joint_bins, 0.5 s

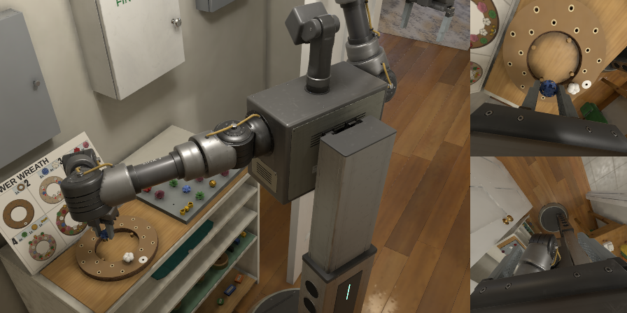R joints 158 -14 34 119 76 93 -161, 29 -372 1486, 2 11 -99, -100 -7 -3, 110. L joints 96 88 -114 106 -72 -4 60, 330 590 958, 0 0 -100, -73 -68 0, 33. Torso joints 840. Base. Camera -736 764 2031, 67 -42 -62, -55 -83 -3

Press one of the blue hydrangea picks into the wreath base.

128 129 127 128 128 128 127 255 108 129 119 96 159 135 96 0 128 128 128 128
